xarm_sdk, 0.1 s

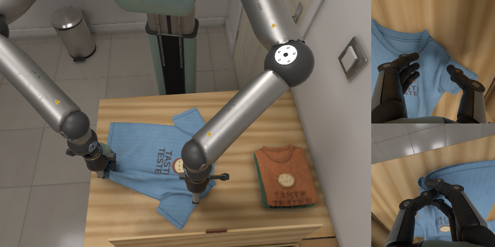R 557 -111 64, 0 -1 -100, -100 -9 0, 0, tips 0 1 140, 23 -7 141, 0 16 149, -23 -5 141. L 570 206 47, -3 0 -100, 100 8 -3, 57, tips 0 38 145, 23 -37 147, 0 -37 147, -23 -37 147. Base. Camera 791 221 925, -46 -9 -88, -16 99 -2
right.set_servo_cartesian([557.3, -111.4, 63.9, 179.8, -0.5, -84.8])
right.set_gripper_position(0)
right.move_thumb(0.0, 0.8, 140.0)
right.move_index(23.0, -6.9, 140.6)
right.move_middle(0.0, 15.9, 149.3)
right.move_ring(-23.0, -5.4, 140.9)
left.set_servo_cartesian([569.5, 205.9, 47.1, -178.4, -0.3, 94.6])
left.set_gripper_position(383)
left.move_thumb(0.0, 38.0, 144.8)
left.move_index(23.0, -36.9, 146.6)
left.move_middle(0.0, -36.6, 146.6)
left.move_ring(-23.0, -36.9, 146.8)
base.move(0.0, 0.0, 0.0)

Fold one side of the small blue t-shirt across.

right.set_servo_cartesian([557.3, -111.2, 64.1, 179.8, -0.5, -84.8])
right.move_thumb(0.0, 14.1, 131.5)
right.move_index(23.0, -6.5, 140.5)
right.move_middle(0.0, -8.1, 139.5)
right.move_ring(-23.0, -5.6, 140.6)
left.set_servo_cartesian([567.4, 206.4, 46.4, -178.2, -0.1, 94.6])
left.set_gripper_position(388)
left.move_thumb(0.0, 38.4, 144.9)
left.move_index(23.0, -37.3, 146.6)
left.move_middle(0.0, -36.9, 146.6)
left.move_ring(-23.0, -36.6, 146.9)
base.move(0.1, 0.0, 0.0)
